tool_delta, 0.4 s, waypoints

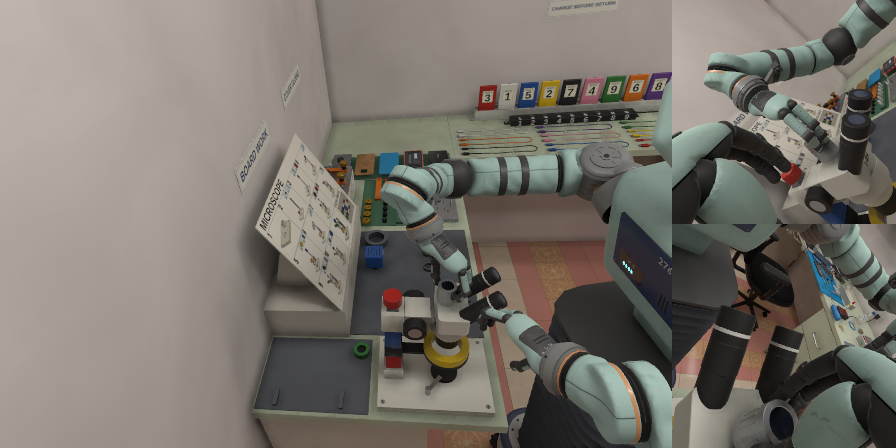R 135 589 531, -5 100 1, 65 4 -76, 31, tips 12 16 105, 18 59 105, 3 59 105. L 183 556 381, -22 88 42, 40 47 -79, 54, tips 12 -6 105, 17 -73 105, 3 -73 105. Base. Camera 1681, -8 62 78, 99 12 0

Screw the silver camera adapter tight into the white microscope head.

R499500501500501533484t501507499i499497499m500500500 L500500500500500500501t500500500i500500500m500500500 B500500500
